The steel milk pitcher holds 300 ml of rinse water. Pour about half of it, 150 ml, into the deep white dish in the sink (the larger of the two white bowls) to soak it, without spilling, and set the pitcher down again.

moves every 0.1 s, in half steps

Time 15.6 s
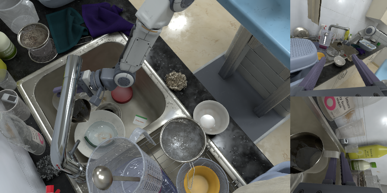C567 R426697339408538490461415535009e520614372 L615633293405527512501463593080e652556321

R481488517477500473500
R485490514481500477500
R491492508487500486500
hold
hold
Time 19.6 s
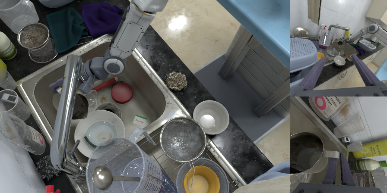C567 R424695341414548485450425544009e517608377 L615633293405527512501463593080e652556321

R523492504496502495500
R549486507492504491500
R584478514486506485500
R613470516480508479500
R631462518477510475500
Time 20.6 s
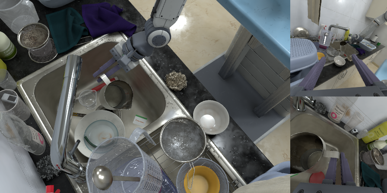C567 R465681345428566477439456566009e536577382 L615633293405527512502463593080e652556321

R624424486473508475500
R621420478475506476500
R620420468475504479500
R621422459475504479500
R621428450477502480500
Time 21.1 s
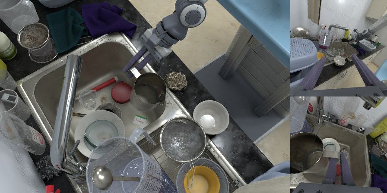C567 R490665340438571468437478574009e556561392 L615633293405527512502463593080e652556321

R621434443479500481500
R623446435482496483500
R623458427485494487500
R624474421488492489500
R623486419490490490500
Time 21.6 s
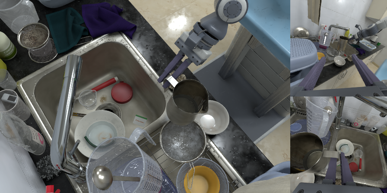C567 R515656326446573459433492574009e570555397 L615633293405527512501463593080e652556321

R622500416492490491500
R620510417492490493500
R618524416494490494500
R614534418496490495500
R608550421498490496500
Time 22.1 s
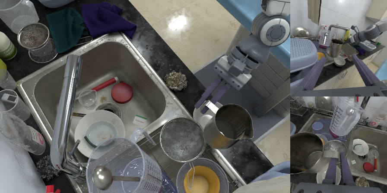C567 R540660309451574453428497570009e577558388 L615633293405527512501463593080e652556321

R597566427
R576592444498494499500
R552608461
R530608480
R515592490
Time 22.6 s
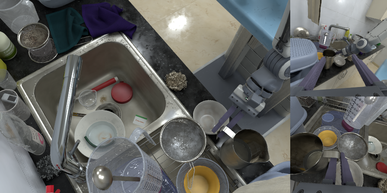C567 R552680299453573451426497567009e582569370 L615633293405527512501463593080e652556321

R505562499
R502536501
R500516500
hold
hold
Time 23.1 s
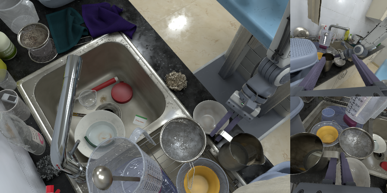C567 R553686299453573451426498567009e583574364 L615633293405527512501463593080e652556321

hold
R499500502500500500521
hold
hold
R502500501
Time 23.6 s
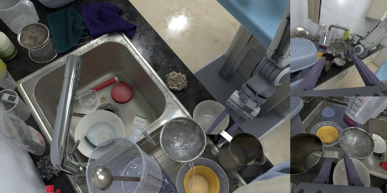C567 R553686299453573451426498567030e582574364 L615633293405527512501463593080e652556321

hold
R506494506
R513484514
R521466531
R526448547
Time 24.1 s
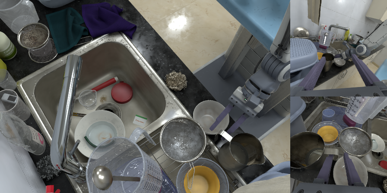C567 R555683302453573451426498567030e584572366 L615633293405527512501463593080e652556321

R522438566
R513434577
R502436584
R493438584
R489450575
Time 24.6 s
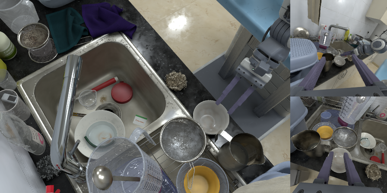C567 R557670318453573450426498567030e585560383 L615633293405527512502463593080e652556321

R488462560
R492478537
hold
hold
hold
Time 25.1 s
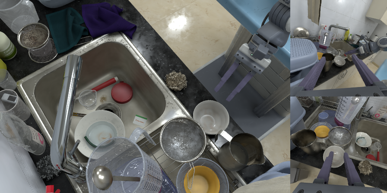C567 R555666324453573451426498567030e584556392 L615633293405527512501463593080e652556321

hold
hold
hold
hold
hold
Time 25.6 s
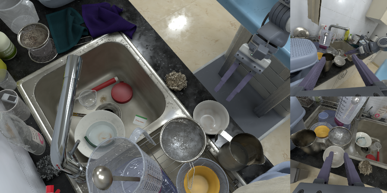C567 R555666324453573451426498567030e584556392 L615633293405527512501463593080e652556321

hold
hold
hold
hold
hold
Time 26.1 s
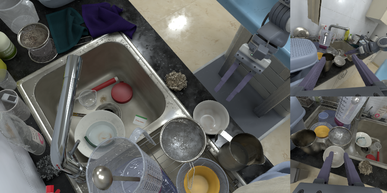C567 R555666324453573451426498567030e584556392 L615633293405527512501463593080e652556321

hold
hold
hold
hold
hold
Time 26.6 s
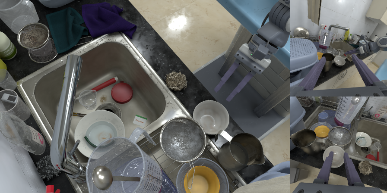C567 R555666324453573451426498567030e584556392 L615633293405527512501463593080e652556321

done
